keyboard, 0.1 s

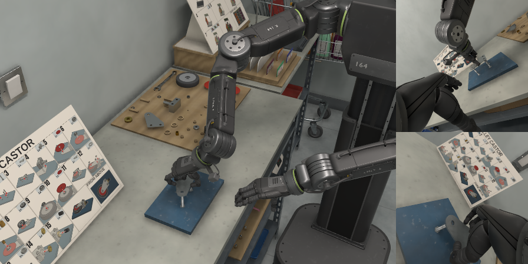R -42 869 874, 0 99 13, -100 -1 9, 26, tips 13 14 91, 13 66 92, 5 38 53, -9 36 47, -19 36 43. L 152 818 761, -29 96 3, 95 29 -11, 81, tips 13 10 103, 18 -89 104, 3 -90 105, -11 -90 102, -24 -88 86. Base. Camera 938, 0 61 79, 100 0 0

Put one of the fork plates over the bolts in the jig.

R> f2 x14
